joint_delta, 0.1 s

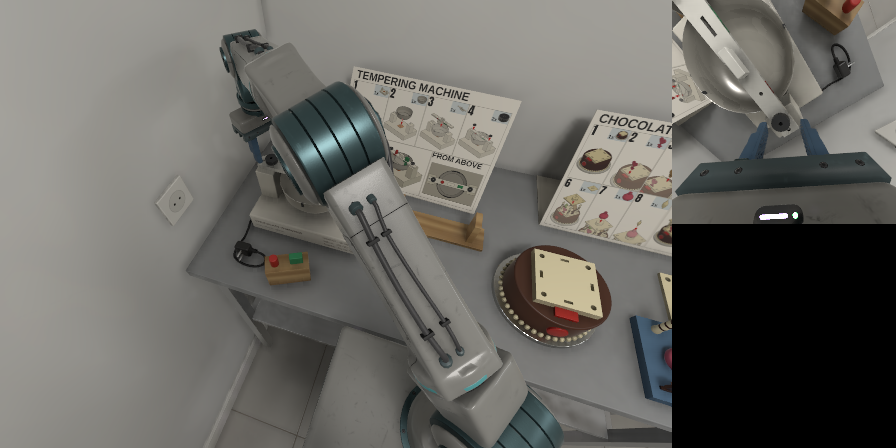R joints -61 47 -19 62 15 72 162, 465 504 205, 0 1 -100, -88 48 0, 46. Torso joints 579. Base. Camera -9 174 718, 53 18 -83, 33 -95 0

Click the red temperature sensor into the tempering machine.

R487448519578477470438500 T501 B500500500
